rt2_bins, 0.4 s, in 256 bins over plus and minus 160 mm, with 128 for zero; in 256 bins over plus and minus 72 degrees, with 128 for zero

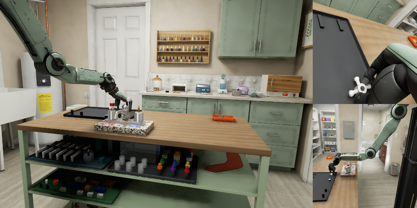R 714 -141 849, 0 0 -100, 78 -63 0, 7, tips 19 35 148, 21 71 149, 8 52 86, -13 48 76. Base. Camera -402 -769 1143, 93 34 -17, 34 -94 2

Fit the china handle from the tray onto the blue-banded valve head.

0 124 124 171 128 128 128 255 128 124 129 127 132 130 128 128 124 128 129 125 128 128 128
